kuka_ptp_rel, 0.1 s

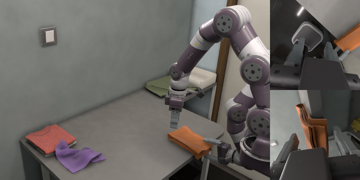R joints -33 91 49 69 34 -102 105, 391 -116 783, 98 -1 -21, -21 -1 -98, 85. L joints -3 21 11 115 0 32 33, 408 174 1060, 0 0 -100, 50 -87 0, 49. Torso joints 807. Base. Camera -150 1007 1667, 62 -66 -43, -72 -69 2

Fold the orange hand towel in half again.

R: PTP_REL {A1 -0.23, A2 -0.12, A3 0.03, A4 0.09, A5 0.22, A6 0.09, A7 0.06}
R: GRIP(73.8)
